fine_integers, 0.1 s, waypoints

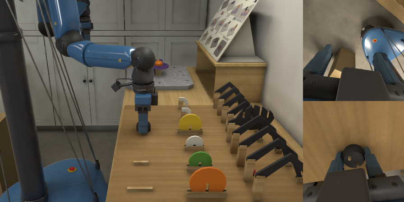R 268 -505 27, 0 0 -100, -39 -92 0, 47. L 270 420 126, 0 1 -100, 0 -100 -1, 94. Base. Camera -43 -1306 470, 36 85 -38, 92 -39 1
26767,-50526,2696,-30759,6299,14,4675,27031,42003,12599,-31352,20,-40,9400,0,0,0

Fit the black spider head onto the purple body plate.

27104,-49734,3770,-30703,6304,28,3687,27020,42027,12649,-31394,12,-5,9400,-3,31,9
